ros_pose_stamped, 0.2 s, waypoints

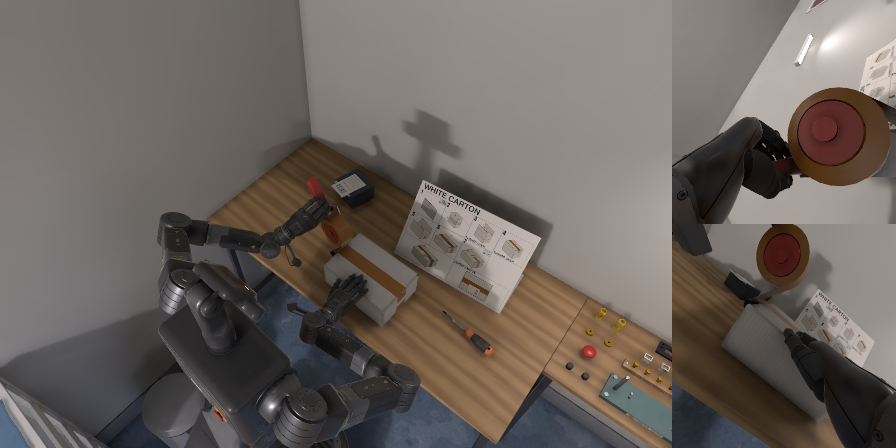R 414 49 849, 42 7 -91, 89 14 42, 30, tips 55 104 74, 26 144 97, 4 154 102, -18 145 97, -40 123 85. L 547 253 1065, 100 7 3, -2 66 -75, 18, tips 6 -24 124, 21 -55 124, 5 -59 122, -12 -63 121, -28 -66 110. Base. Camera -135 -522 2273, 42 45 -78, 70 -71 -3
right_pose: {position: {x: 0.4143, y: 0.0488, z: 0.8493}, orientation: {x: 0.633, y: 0.743, z: 0.165, w: 0.140}}
right_gripper: {position: 0.0300}
right_thumb: {thumb_x: 0.0551, thumb_y: 0.1037, thumb_z: 0.0741}
right_index: {index_x: 0.0265, index_y: 0.1436, index_z: 0.0968}
right_middle: {middle_x: 0.0040, middle_y: 0.1538, middle_z: 0.1016}
right_ring: {ring_x: -0.0180, ring_y: 0.1449, ring_z: 0.0973}
right_little: {little_x: -0.0400, little_y: 0.1231, little_z: 0.0853}
left_pose: {position: {x: 0.5467, y: 0.2527, z: 1.0653}, orientation: {x: -0.310, y: 0.622, z: -0.275, w: 0.664}}
left_gripper: {position: 0.0175}
left_thumb: {thumb_x: 0.0059, thumb_y: -0.0243, thumb_z: 0.1242}
left_index: {index_x: 0.0213, index_y: -0.0548, index_z: 0.1237}
left_middle: {middle_x: 0.0046, middle_y: -0.0589, middle_z: 0.1224}
left_ring: {ring_x: -0.0122, ring_y: -0.0627, ring_z: 0.1212}
left_little: {little_x: -0.0283, little_y: -0.0659, little_z: 0.1102}
base: {forward: 0.0000, left: 0.0000, turn_left: 0.000}

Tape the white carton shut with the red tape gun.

right_pose: {position: {x: 0.4129, y: 0.0480, z: 0.8426}, orientation: {x: 0.635, y: 0.746, z: 0.154, w: 0.130}}
right_gripper: {position: 0.0147}
right_thumb: {thumb_x: 0.0547, thumb_y: 0.1040, thumb_z: 0.0743}
right_index: {index_x: 0.0258, index_y: 0.1392, index_z: 0.1011}
right_middle: {middle_x: 0.0052, middle_y: 0.1468, middle_z: 0.1087}
right_ring: {ring_x: -0.0176, ring_y: 0.1420, ring_z: 0.1006}
right_little: {little_x: -0.0399, little_y: 0.1226, little_z: 0.0854}
left_pose: {position: {x: 0.5460, y: 0.2552, z: 1.0641}, orientation: {x: -0.281, y: 0.635, z: -0.252, w: 0.674}}
left_gripper: {position: 0.0015}
left_thumb: {thumb_x: 0.0292, thumb_y: -0.0613, thumb_z: 0.1102}
left_index: {index_x: 0.0198, index_y: -0.0468, index_z: 0.1199}
left_middle: {middle_x: 0.0038, middle_y: -0.0589, middle_z: 0.1223}
left_ring: {ring_x: -0.0122, ring_y: -0.0567, ring_z: 0.1192}
left_little: {little_x: -0.0311, little_y: -0.0591, little_z: 0.1093}
base: {forward: -0.0002, left: 0.0000, turn_left: -0.001}
